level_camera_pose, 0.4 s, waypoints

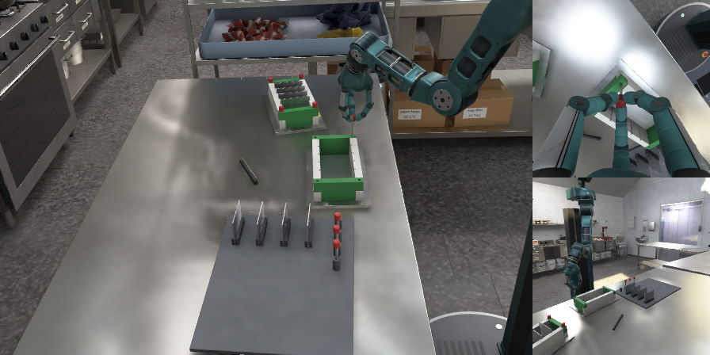R 201 812 1522, -3 100 0, 17 0 -99, 9, tips 0 -13 151, 10 6 152, -12 7 152. Base. Camera 953, -4 55 83, 100 6 0
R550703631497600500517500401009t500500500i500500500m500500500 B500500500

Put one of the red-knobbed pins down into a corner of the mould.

R550706630497600500517500401000t500518490i477487484m522486484
